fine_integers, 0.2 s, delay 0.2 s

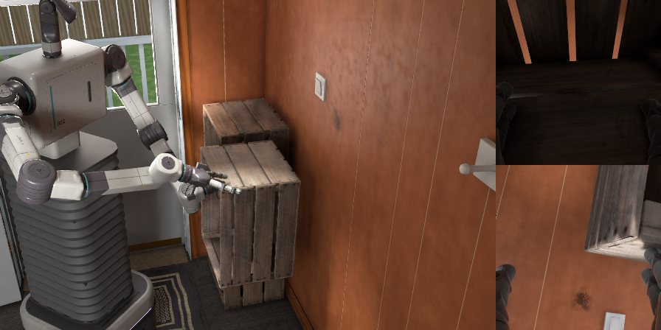R 704 58 979, 64 64 -42, -76 61 -22, 126, tips 0 -75 146, 12 75 146, -12 74 147. L 645 283 912, 62 75 24, -78 63 7, 126, tips 0 76 145, 12 -74 147, -12 -74 146. Camera 1556 -1347 1947, -43 77 -48, 87 49 0
70447,5772,97915,-9965,17644,3472,12610,0,-7497,14554,1152,7458,14627,-1152,7446,14655,64542,28335,91180,-5365,12660,8004,12610,0,7554,14534,1151,-7403,14656,-1152,-7409,14634

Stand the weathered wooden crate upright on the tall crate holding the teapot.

70401,5693,101332,-10019,17661,3399,12610,0,-7487,14560,1151,7383,14670,-1152,7410,14669,64660,28313,95694,-5394,12489,7979,12582,0,7633,14550,1151,-7403,14656,-1151,-6964,14771
